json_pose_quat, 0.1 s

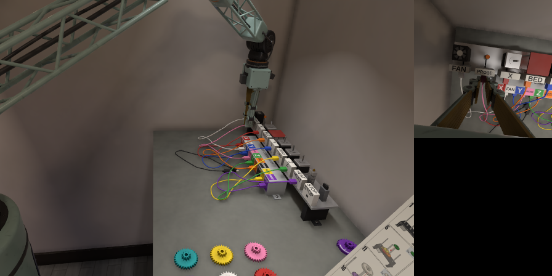R 1015 -144 110, 0 0 -100, -72 -70 1, 15. Base. Camera -19 -588 573, 75 48 -45, 56 -82 8
{"arm": {"position": [1.015, -0.144, 0.110], "rotation": [0.002, 0.922, -0.388, -0.002], "gripper": 0.015}, "base": [0.000, 0.000, 0.000]}

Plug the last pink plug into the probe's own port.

{"arm": {"position": [1.023, -0.151, 0.109], "rotation": [0.003, 0.921, -0.388, 0.006], "gripper": 0.000}}
